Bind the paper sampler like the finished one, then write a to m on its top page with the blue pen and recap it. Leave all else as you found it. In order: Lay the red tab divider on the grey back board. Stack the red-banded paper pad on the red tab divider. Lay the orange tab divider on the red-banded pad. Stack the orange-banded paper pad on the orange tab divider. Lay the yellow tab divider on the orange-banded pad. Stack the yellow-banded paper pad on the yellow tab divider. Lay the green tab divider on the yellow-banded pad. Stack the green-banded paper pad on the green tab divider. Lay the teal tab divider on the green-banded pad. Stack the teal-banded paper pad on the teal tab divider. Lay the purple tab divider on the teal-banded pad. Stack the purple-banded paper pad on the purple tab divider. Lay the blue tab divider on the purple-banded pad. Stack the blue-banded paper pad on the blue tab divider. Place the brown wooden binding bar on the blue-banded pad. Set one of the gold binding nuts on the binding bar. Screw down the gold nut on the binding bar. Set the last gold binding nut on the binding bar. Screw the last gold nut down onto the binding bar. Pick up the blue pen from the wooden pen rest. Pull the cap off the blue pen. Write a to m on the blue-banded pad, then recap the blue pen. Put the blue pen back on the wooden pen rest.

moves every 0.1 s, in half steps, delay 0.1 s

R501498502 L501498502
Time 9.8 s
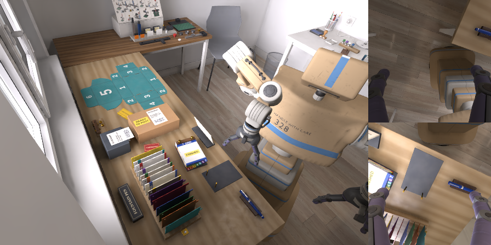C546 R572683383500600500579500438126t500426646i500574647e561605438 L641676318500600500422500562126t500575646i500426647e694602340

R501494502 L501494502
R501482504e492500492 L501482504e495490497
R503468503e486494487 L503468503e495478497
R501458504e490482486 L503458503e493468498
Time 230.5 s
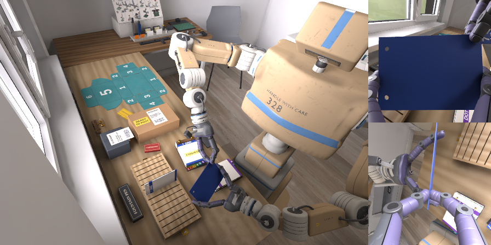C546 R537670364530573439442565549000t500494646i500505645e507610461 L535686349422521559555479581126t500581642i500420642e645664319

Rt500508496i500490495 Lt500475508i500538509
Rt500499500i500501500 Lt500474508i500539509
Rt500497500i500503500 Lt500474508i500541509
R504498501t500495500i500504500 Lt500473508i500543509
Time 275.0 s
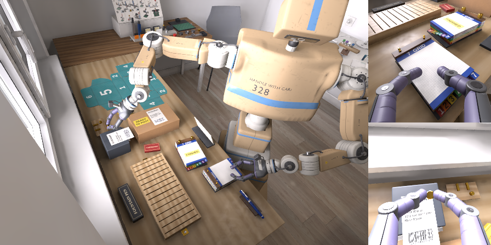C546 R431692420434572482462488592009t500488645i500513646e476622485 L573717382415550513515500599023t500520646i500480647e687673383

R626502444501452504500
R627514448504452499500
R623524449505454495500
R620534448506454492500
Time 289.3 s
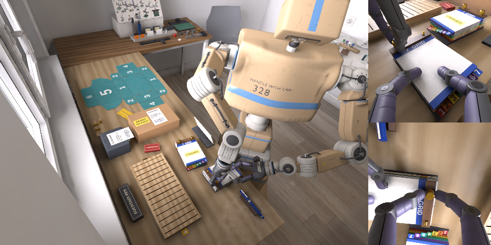C546 R553718368500600500418500443013t500485645i500514646e526612402 L573720382414549513515500599025t500521646i500480647e686675385

R499496502500556500500t500511496i500483493
R501496502500592500500
R501498502500610500500t500510496
R501496502500614500500t500510496i500484494
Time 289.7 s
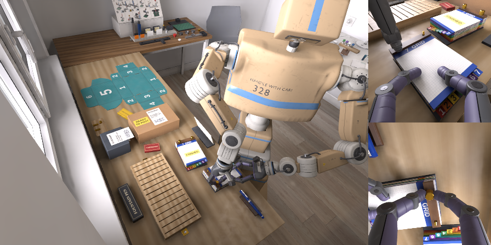C546 R553718368500600500402500478008t500487645i500512645e525615402 L573720382414549513515499599025t500521646i500479646e686675385

R501496502501612502500 Lt500502501
R501498502501616502500i500484493
R501496502500614500500 Li500499501
R501496502500616500500
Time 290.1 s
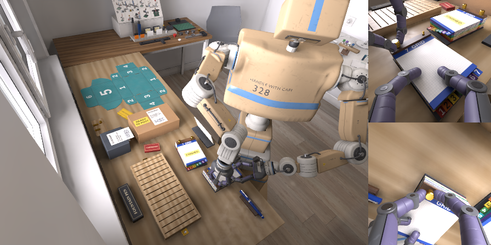C546 R553718368500600500420500560008t500488645i500512646e522620403 L573720382414549513515499599025t500521646i500479646e686675385

R501498502500616500500 Lt500502501
R501498502501616502500t500509496i500486494e502510501
R501496502501614502500 Li500499501
R501496502500616500500e502498499
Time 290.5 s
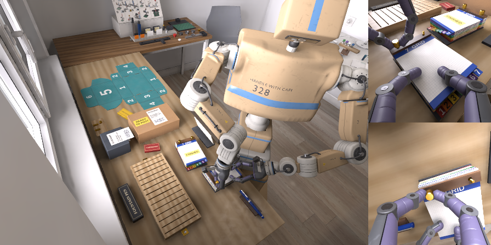C546 R553718368500600500494500600008t500488645i500512645e521625403 L573720382414549513515500599025t500521646i500479647e686674385

R501498502498614501500e502496499 Lt500501500
R501496502501614502500e506500498 Li500499500
R501496502500614500500e505498496
R501498502500616500500e502500499
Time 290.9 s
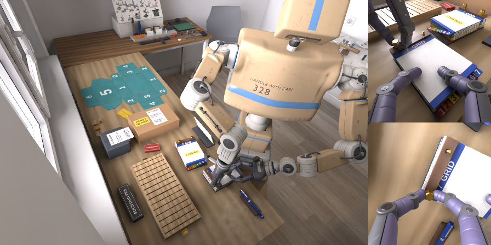C546 R553718368500600500572500570008t500487645i500512646e521625403 L573720382414549513515500599025t500521646i500480647e686674385

R501496502500616500500e502500499
R501496502500616500500e502500499 Li500500501
R501498502500616500500e502504499
R501498502500614500500e502502499
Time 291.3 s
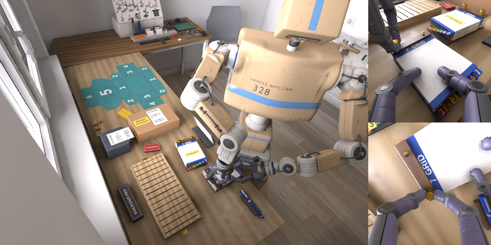C546 R553718368500600500599500489008t500487645i500512646e521624403 L573720382414549513515500599025t500521646i500479647e686674385

R501496502500614500500
R501496502500616500500e503500497
R499498502500616500500e505490496
R499496502501616502500 Lt500500501i500499500
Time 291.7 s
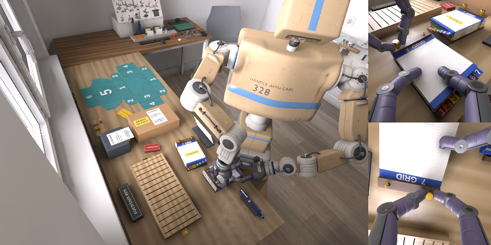C546 R553718368500600500556500417008t500487645i500512646e521625403 L573720382414549513515500599025t500521646i500480647e686674385

R501496502500614500500 Li500500499
R501498502500600500500e500516500
R499498502500558500500
hold
